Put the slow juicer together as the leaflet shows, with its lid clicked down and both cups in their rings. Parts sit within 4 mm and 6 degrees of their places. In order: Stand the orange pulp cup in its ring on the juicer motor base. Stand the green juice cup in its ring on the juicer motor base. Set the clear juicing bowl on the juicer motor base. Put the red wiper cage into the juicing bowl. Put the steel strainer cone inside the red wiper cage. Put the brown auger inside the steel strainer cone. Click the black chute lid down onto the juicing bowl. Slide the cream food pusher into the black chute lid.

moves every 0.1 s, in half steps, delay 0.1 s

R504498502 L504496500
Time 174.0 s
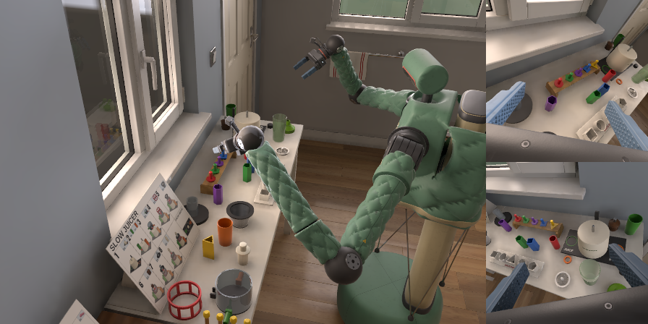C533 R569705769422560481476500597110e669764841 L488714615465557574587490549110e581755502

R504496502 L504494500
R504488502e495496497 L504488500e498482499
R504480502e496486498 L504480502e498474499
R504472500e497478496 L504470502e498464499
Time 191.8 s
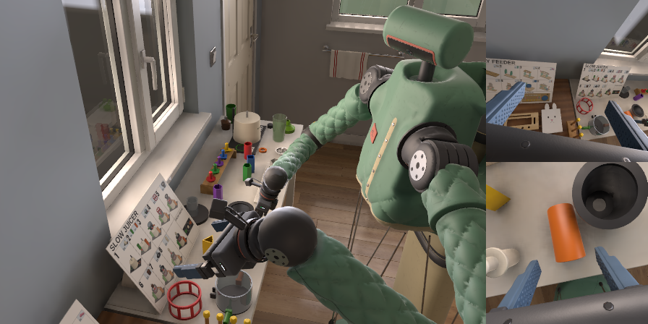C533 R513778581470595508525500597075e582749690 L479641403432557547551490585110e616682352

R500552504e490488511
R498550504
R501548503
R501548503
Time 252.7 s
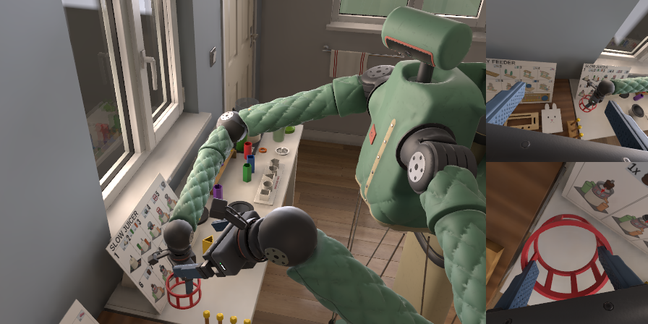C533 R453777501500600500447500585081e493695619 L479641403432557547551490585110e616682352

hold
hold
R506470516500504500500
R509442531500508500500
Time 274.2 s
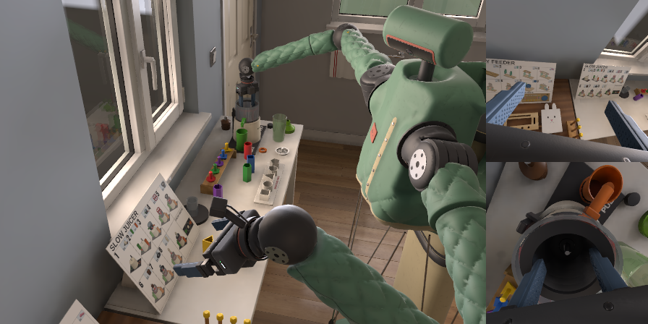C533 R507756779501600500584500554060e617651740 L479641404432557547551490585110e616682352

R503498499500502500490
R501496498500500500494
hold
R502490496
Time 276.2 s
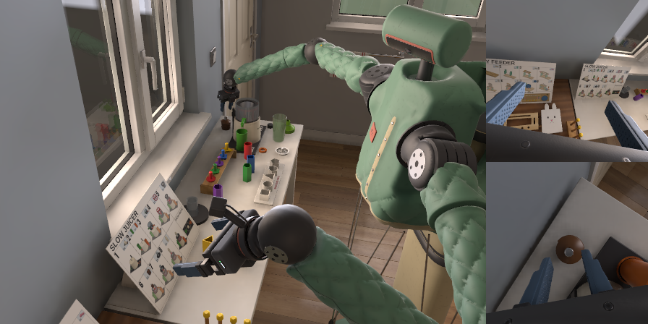C533 R478775807484595526584500554040e586665735 L478641404432557547551490585110e616683353

hold
hold
hold
hold
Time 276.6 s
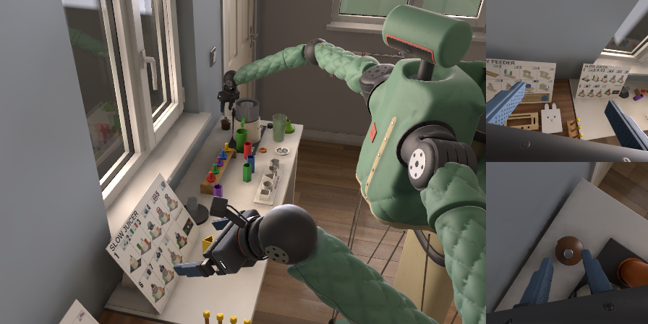C533 R479775807484595526584500554040e585666735 L479641404432557547551490585110e616683353

R500512500
R500528500
R500538500
R501538503
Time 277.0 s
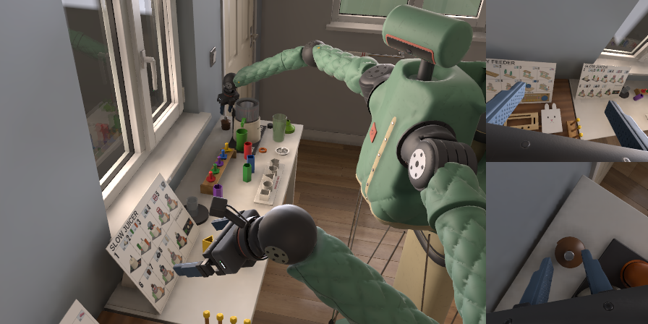C533 R478779807484595526584500554040e583667734 L479641404432557547551490585110e616683352

R502536501
R503530499
R504514502
R501500498
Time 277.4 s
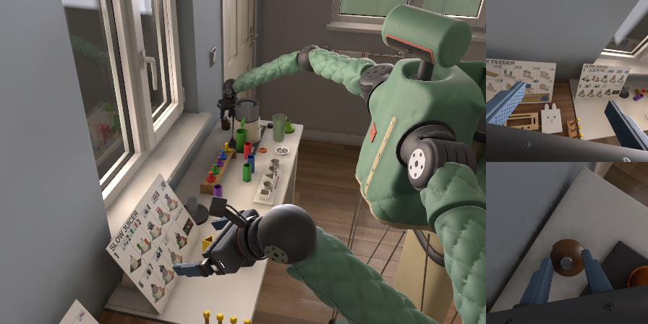C533 R478788808484595526584500554040e579672732 L478641404432557547551490585110e616683353

hold
R502494496500500500460
hold
hold
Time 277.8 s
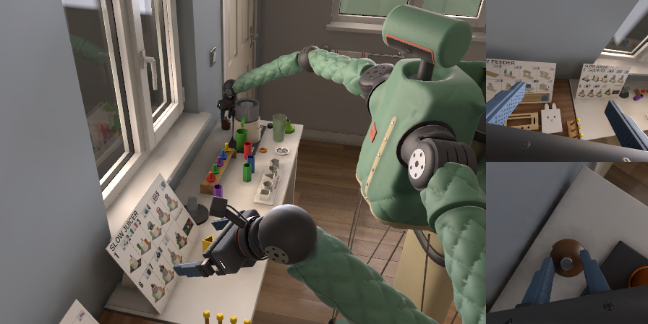C533 R478788808484595526584500554025e579673732 L479641404432557547551490585110e616683353

hold
R503492499
R503478499
R501460498
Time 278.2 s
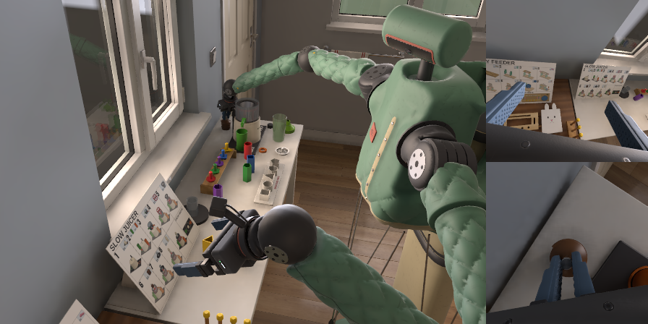C533 R478787808484595526584500554015e579673732 L479641404432557547551490585110e616683352

R502444496
R505434498
R504438497
R504458497
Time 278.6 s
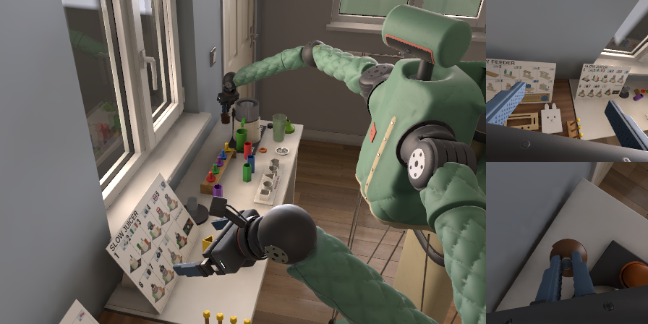C533 R478776808484595526584500554015e584668734 L479641404432557547551490585110e616683353

R501478498
hold
R501496498
hold
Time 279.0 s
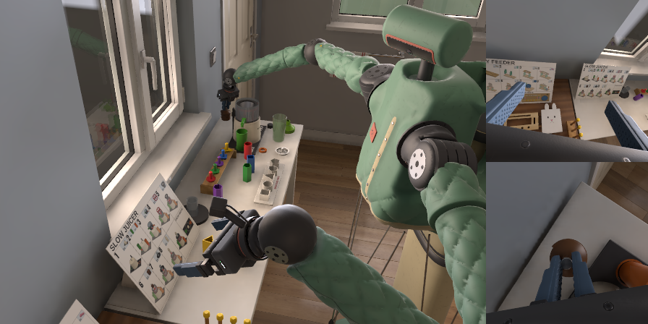C533 R478773808484595526584500554015e585666735 L479641404432557547551490585110e616683352

hold
hold
R504492497
R504492497
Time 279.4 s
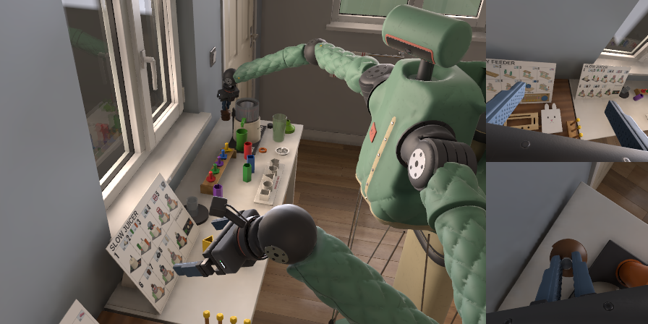C533 R478773808484595526584500554015e586666735 L479641404432557547551490585110e616683353

hold
hold
R505470498
R510444498
R515418496
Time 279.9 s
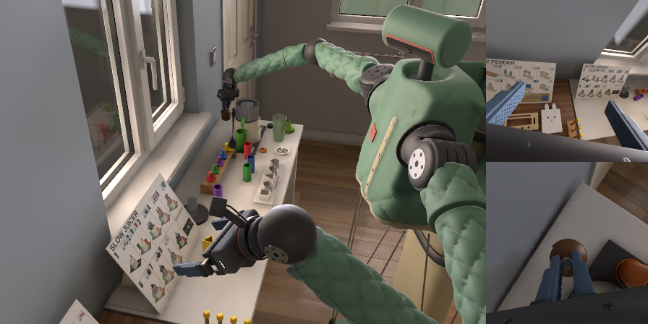C533 R478771808484595526584500554015e587665735 L478641404432557547551490585110e616683353

R519404489
R522400486
R524398483
R526404477
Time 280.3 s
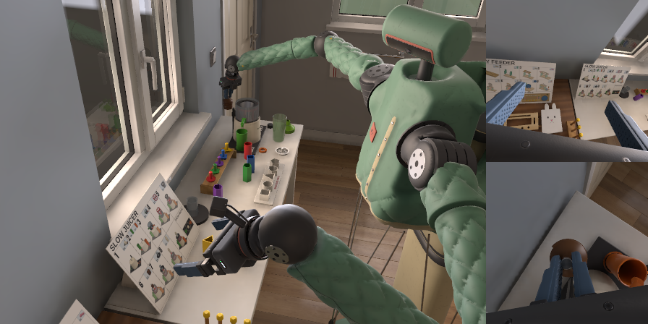C533 R482752807484595526584500554015e598657738 L479641404432557547551490585110e616683353

R531408473
R537412465499500502500
R546418455
R554434444e568488502 Le499490497
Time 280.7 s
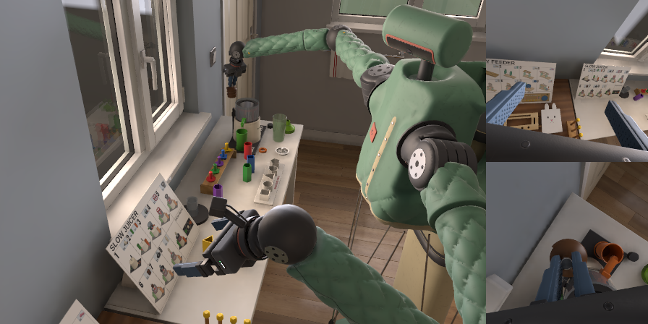C533 R488733801483595526584500554015e612651740 L478641404432557547551490585110e616683352

R558454435
R561482427
R561510429
R547524445
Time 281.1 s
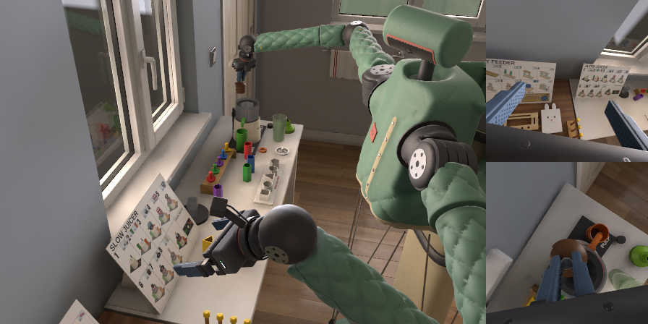C533 R500724788483595526584500554015e630648740 L479641404432557547551490585110e616683352

R532526462
R517516479
hold
hold
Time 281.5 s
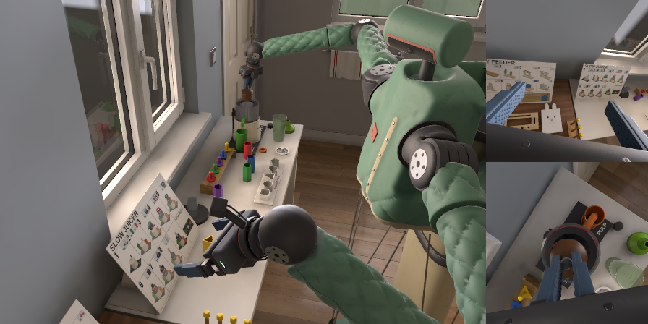C533 R507729780483595526584500554015e636646740 L479641404432557547551490585110e616682352

hold
R504504497
R504516497
R503526499
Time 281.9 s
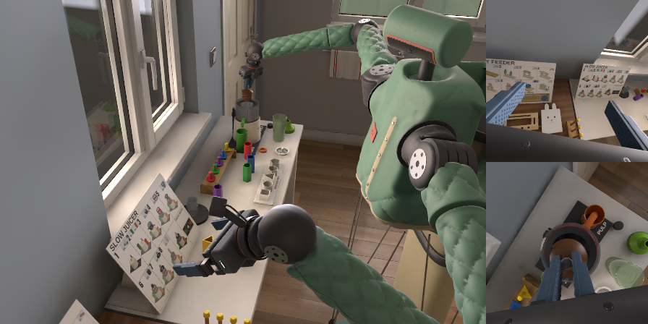C533 R507730780483595526584500554015e637646740 L479641404432557547551490585110e616682352

R501532498
R501538498e483514503
R501540498e481512502
R504540497
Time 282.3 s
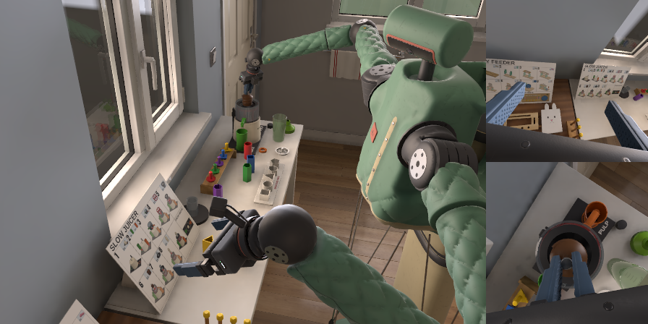C533 R507738780483595526584500554015e634647740 L479641404432557547551490585110e616682352

R504540497
R504536497
R502532496
R503524499
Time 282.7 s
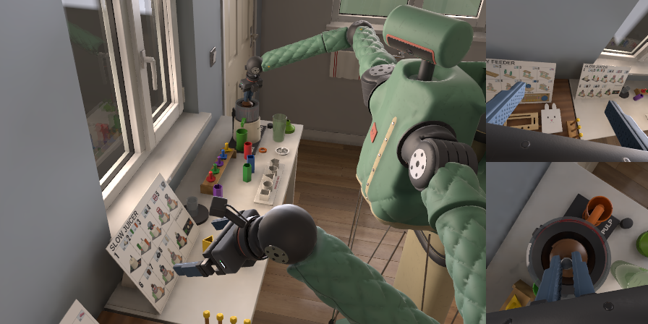C533 R507747780483595526584500554015e631647740 L479641404432557547551490585110e616682352

R503516499
R504508497
hold
hold
